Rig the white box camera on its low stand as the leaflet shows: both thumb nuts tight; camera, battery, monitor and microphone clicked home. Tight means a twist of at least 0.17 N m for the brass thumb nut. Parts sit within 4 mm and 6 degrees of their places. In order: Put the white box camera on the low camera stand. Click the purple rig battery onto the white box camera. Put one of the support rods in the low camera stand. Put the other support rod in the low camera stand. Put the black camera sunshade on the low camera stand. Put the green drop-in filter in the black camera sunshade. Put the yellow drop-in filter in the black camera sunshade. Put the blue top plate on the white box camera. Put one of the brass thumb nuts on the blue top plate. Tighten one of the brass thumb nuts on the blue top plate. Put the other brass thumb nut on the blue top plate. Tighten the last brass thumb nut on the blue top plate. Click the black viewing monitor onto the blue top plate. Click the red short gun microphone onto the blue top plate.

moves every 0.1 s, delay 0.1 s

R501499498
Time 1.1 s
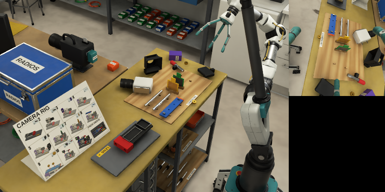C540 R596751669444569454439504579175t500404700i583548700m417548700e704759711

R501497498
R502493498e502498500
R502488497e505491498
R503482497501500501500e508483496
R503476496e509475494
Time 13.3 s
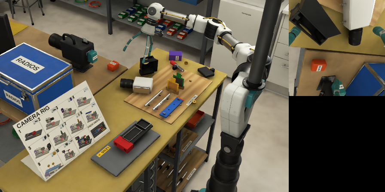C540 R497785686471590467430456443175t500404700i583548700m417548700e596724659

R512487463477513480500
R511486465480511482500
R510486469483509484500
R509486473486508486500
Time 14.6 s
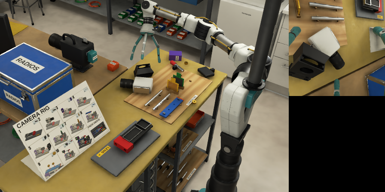C540 R504777667490579439408469475175t500404700i583548700m417548700e583721653

R502503497t500501500i499500500m501500500
R502508497t500506502i493496503m507496503
R502517496t500520505i474485507m526485507
R501523495t500503499i498498499m502498499e496508498
R501528495t500497497i506503496m494503496e495510498
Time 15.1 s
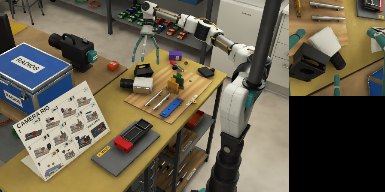C540 R504781666490579439408469475145t500417703i567539704m433539704e584723653

R500529495501499500500t500497497i507504495m493504495e494512496
R500530495t500505499i494497498m506497498e494515495
R501530495t500511502i488493503m512493503
R501530495t500501500i499500500m501500500
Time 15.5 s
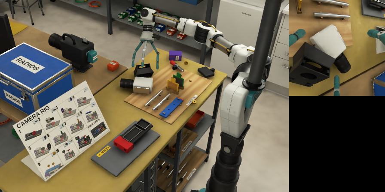C540 R503791666491579439409469474148t500418700i569540700m431540700e583727652

R501530495t500503499i498499499m502499499
R501526495i500500498m500500498
R501519496t500504500i498499500m502499500
R501511496t500509502i489494502m511494502
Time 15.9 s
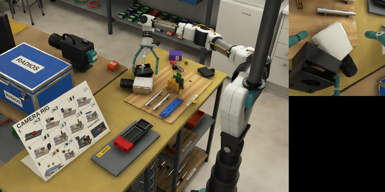C540 R503800665491579439409469474143t500421699i567539700m433539699e583732652

Rt500514502i482490502m518490502
Rt500501500i499499500m501499500
Rt500493498i510505498m490505498
Rt500492498m488506498
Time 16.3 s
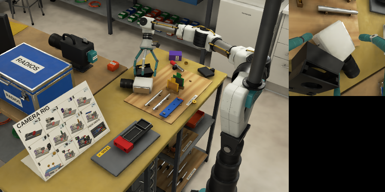C540 R503801665491579440409469474131t500426700i561535700m438535700e583733651

Ri505503499m495503499
Rm499501500
hold
R501500496t500501501
R501503494
R500508490
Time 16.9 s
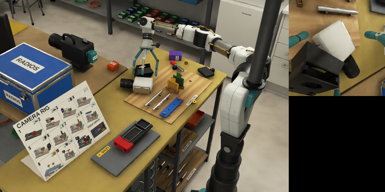C540 R503801665491579440409469474140t500423700i566538699m434538700e583733652

R500513486
R499516483
R499517482
R499515484500500500500
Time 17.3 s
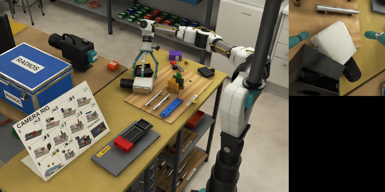C540 R503806661491579440409470473140t500424700i566538699m434538700e586736653

R500512487
R500507491
hold
hold
